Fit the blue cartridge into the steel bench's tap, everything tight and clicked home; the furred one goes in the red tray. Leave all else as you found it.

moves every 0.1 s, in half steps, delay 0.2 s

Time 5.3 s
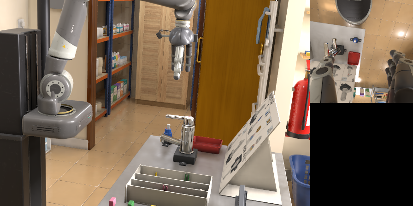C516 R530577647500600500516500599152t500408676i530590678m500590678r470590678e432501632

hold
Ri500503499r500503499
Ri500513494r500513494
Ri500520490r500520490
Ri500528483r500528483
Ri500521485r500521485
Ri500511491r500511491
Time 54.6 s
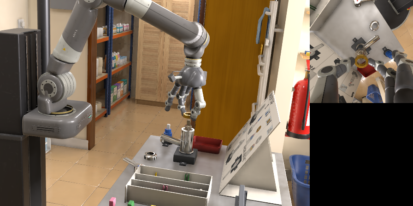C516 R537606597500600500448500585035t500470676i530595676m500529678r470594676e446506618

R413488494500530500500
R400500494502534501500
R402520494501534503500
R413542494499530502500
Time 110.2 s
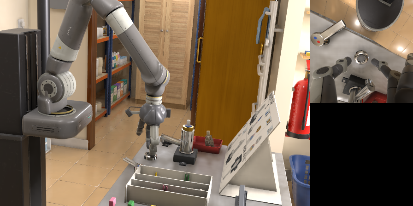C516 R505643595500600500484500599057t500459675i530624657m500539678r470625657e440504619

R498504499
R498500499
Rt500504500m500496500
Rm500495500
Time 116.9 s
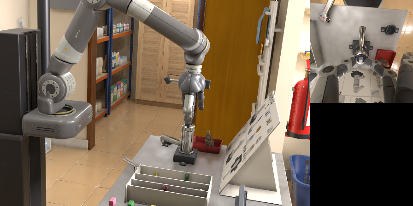C516 R538612598500600500523500597015t500476675i530618662m500514675r470624658e449507621

R500514500r500503497
R500516500i500504497r500503497
R500522500m500505502r500505496
R498526499t500498501m500506503
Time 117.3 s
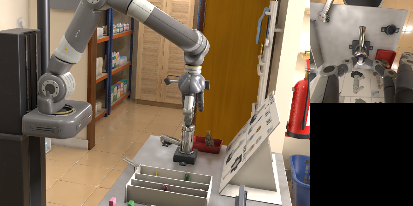C516 R538613598501600500523500597021t500475675i530616664m500520676r470621660e449507621

Ri500505496r500505496
Rt500502500i500504496m500502502r500502498
Rt500507498i500500499m500494500r500498502
Rt500511496i500494505m500488497r500493506
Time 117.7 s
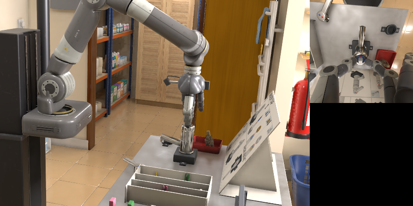C516 R538613598501600500523500597021t500475675i530622660m500520675r470624658e449507621

Ri500492506m500487497r500493506
R499516496t500509497i500492506r500492506
R500504500t500506499i500494504m500494499r500494505
R499498502502500501500t500500501i500501500m500501500r500499501
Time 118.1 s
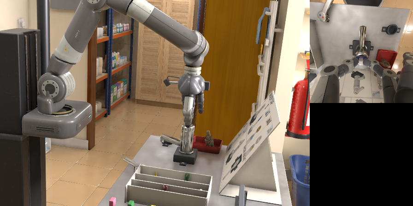C516 R538614597501600499523500597010t500480673i530618663m500513674r470619662e450508621

R500496500t500490502i500507495m500513503r500506495
R500496500t500483502i500511491m500521504r500508494
R500500500t500483502i500506495m500521504r500509492
R500520500m500519502
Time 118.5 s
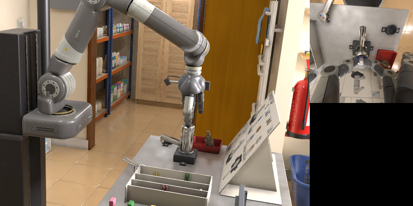C516 R538613597500600500523500597019t500476674i530618663m500519675r470617664e449508621

R500534500i500505496m500508500r500504496
R500526500m500501500
hold
Ri500502498m500498500
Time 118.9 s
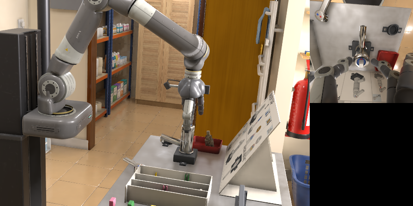C516 R538618597500600500523500597052t500463676i530623659m500538678r470624657e451508620

Rt500504500m500496500
Rt500505500m500495500
Rt500505500m500495500
Rt500501500m500499500
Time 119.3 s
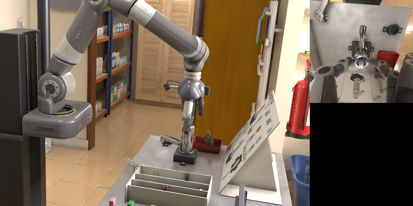C516 R538618597500600500523500597048t500464676i530622659m500535678r470625657e451508620

Rt500511497i500500499m500483495r500496503
Rt500521493i500497503m500468488r500493506
Rt500528490i500494505m500460483r500492506
R500496500t500526490i500493505m500462484r500492506
Rt500527491i500492506r500492506
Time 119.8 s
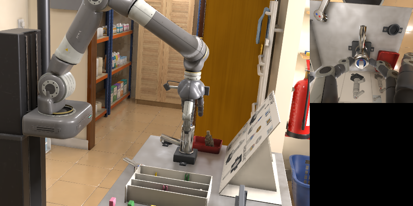C516 R538618597500600500523500597042t500466676i530619662m500531678r470621659e451508620

Rt500526491i500493505m500463485r500492505
Rt500525492i500492505r500492505
Ri500495503m500464486r500492505
Ri500496503r500493504
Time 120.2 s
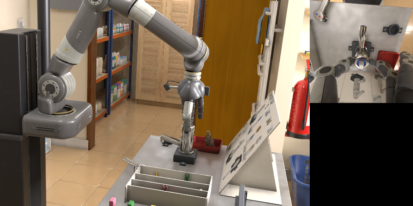C516 R538618597500600500523500597041t500467675i530611668m500531677r470611667e451508620

Rt500519495i500497501m500472491r500496502
Rt500506499i500499500m500490498r500501499
R500498500t500499500i500500499m500501500r500505497
Rt500498500i500500499m500502500
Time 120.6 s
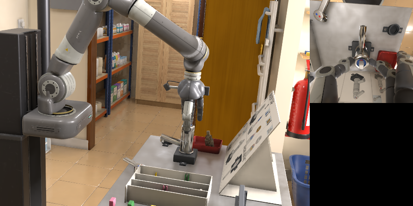C516 R538618597500600500523500597041t500466675i530606671m500531678r470603672e451508620

Rt500497500i500500499m500503500
Rt500496500m500503500
Ri500505497
Ri500516490m500502500r500505497
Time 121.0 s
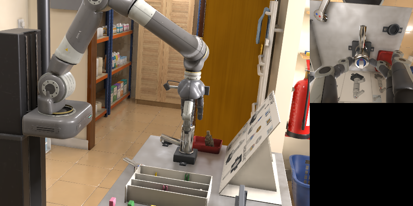C516 R538618597500600500523500597047t500464676i530597677m500534678r470607669e451508620

Ri500526482m500502500r500509494
Ri500523484r500510493
R500498500t500499500i500514490r500509494
R500484500r500507495
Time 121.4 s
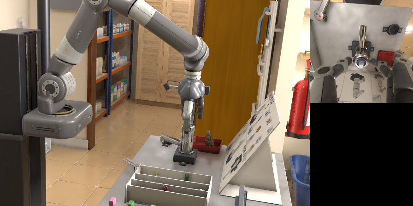C516 R538618597500600500523500597052t500461676i530601675m500536678r470610667e451508620

R500466500i500505496r500506496
R498448499i500505496r500504497
R496438499500502500500i500506494m500499500
R483442488500508500500t500505499i500504496m500492498r500499500
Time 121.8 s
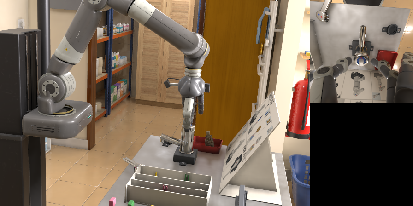C516 R538614597500600500523500597054t500460676i530618663m500538678r470622659e450508621

R465454473499514502500t500502500i500504496m500498500r500500499
R441474451499522502500t500507499i500503497m500491498r500499501
R424492439502532501500t500500501i500505496m500502501r500502499
R416498432502536501500
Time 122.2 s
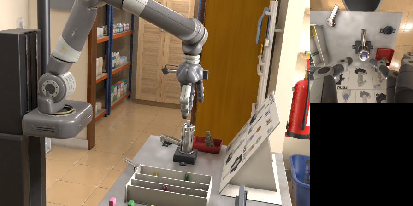C516 R534602594501600500528500596047t500462675i530620661m500533677r470623658e443505621

R414500431499534502500
R414500433499534502500t500499500i500504496
R416504433500534500500m500501500
R419520437500532500500
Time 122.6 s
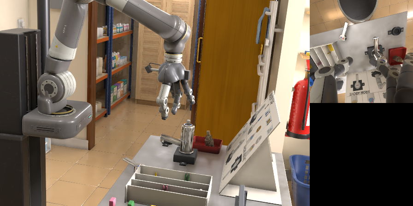C516 R517601580501600500552500586048t500463676i530622659m500534678r470624658e432501621

R427544444499530502500i500504496
R450572461499520502500
R476594479499510502500
R493604491
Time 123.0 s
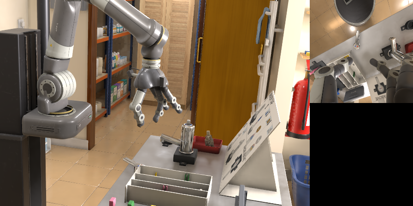C516 R499606566501600500571499570049t500463676i530622660m500535678r470624658e425500620

R498600499
R499576502
R499548502
R501524503
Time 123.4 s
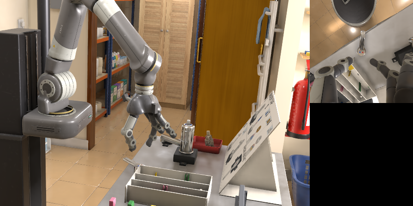C516 R496627563500600501575500567049t500463676i530622660m500535678r470624658e434503615

hold
R500500500
hold
hold
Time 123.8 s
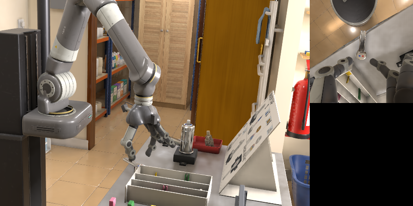C516 R496634563500600500574500567049t500463676i530622660m500535678r470624658e437504614

hold
R500516500500502500500
R500532500500504500500
R501540498
R501542498500502500500
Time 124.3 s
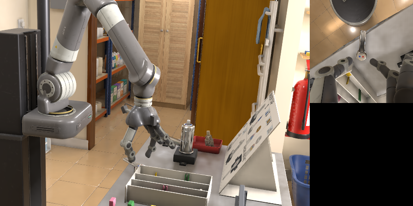C516 R495635563500600500575500567049t500463676i530622660m500535678r470624658e438504613

R500540500
R500532500
R497516501
R497504501
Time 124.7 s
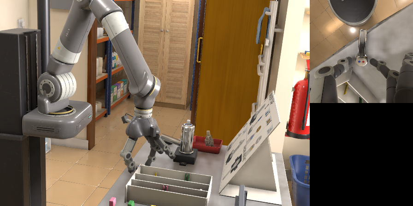C516 R496644563500600500576500565049t500463676i530622660m500535678r470624658e444507610

hold
Rt500505500i500503497m500496500
Rt500512500m500488500
Rt500507499i500502499m500489498r500499500
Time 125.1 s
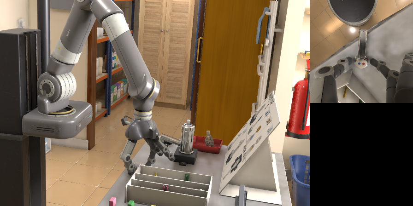C516 R496647563500600500576500565049t500463676i530622660m500535678r470624658e445507610

Rt500503500i500503497m500498500r500501499
Rt500508498i500502498m500489497r500501499
Rt500519494i500496503m500473490r500499500
Rt500528489i500492506m500459481r500495504
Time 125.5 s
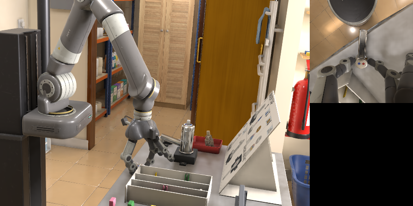C516 R496647563500600500576500565037t500469676i530623658m500529678r470621660e445507610

Rt500528488m500458480r500492506
Rt500528489i500492506m500458480r500494504
Ri500492505r500496503
Ri500492505
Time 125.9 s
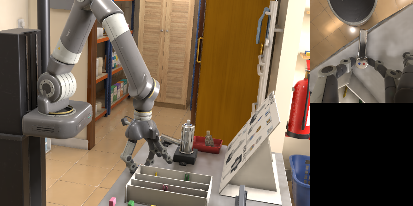C516 R496647563500600500576500565033t500471675i530616663m500528678r470611668e445507610

Ri500492505r500501499
Ri500492505
R500496500i500492504
R500482500i500492504r500497502
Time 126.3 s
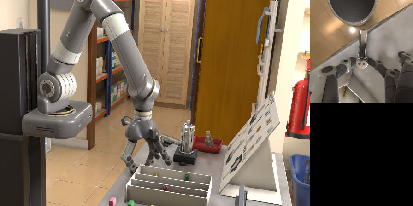C516 R496647563500600500576500565033t500471675i530608669m500528678r470608670e445507610

R500462500i500493504r500495503
R500432500
R500406500
R500394500
